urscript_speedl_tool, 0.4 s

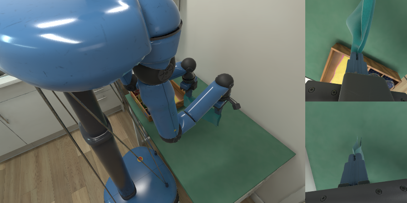R 302 724 612, 10 99 9, -71 14 -69, 2. L 167 723 752, 10 99 10, -71 14 -69, 2. Base. Camera 920, -5 71 70, 100 7 0

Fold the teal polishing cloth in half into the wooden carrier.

speedl(in_tool([-0.008, -0.003, -0.001, 0.00, 0.00, 0.01]), a=5) # right
rq_move(255) # right
speedl(in_tool([-0.007, -0.006, 0.000, 0.00, 0.00, 0.01]), a=5) # left
rq_move(251) # left
set_base([0.000, 0.001, 0.001])
